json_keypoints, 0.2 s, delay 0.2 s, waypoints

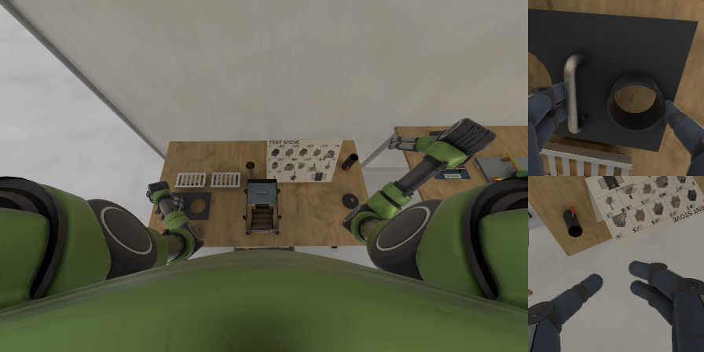R 481 -519 489, 51 30 -81, 5 93 37, 27, tips 0 -23 145, 12 22 147, -12 22 146. L 355 519 85, -2 -12 -99, 0 99 -12, 90, tips 0 54 145, 12 -53 147, -12 -53 147. Base. Head 0 66. Camera 94 2 1070, 41 0 -91, 0 -100 0
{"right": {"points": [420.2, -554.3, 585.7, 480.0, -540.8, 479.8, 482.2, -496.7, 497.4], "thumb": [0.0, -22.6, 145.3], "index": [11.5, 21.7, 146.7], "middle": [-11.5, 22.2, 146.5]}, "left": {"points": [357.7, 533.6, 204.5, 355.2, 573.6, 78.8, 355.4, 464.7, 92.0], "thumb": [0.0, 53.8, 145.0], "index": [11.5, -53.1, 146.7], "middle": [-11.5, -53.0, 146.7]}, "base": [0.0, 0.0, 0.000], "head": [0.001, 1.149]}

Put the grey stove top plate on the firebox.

{"right": {"points": [419.8, -555.6, 585.1, 479.6, -541.8, 479.3, 481.9, -498.0, 496.8], "thumb": [0.0, -22.7, 145.3], "index": [11.5, 21.6, 146.7], "middle": [-11.5, 22.1, 146.4]}, "left": {"points": [378.9, 458.7, 287.0, 376.2, 486.0, 160.9, 359.6, 393.7, 177.2], "thumb": [0.0, 16.8, 140.1], "index": [11.5, -23.4, 144.5], "middle": [-11.5, -23.5, 144.5]}, "base": [0.4, 0.6, 0.000]}
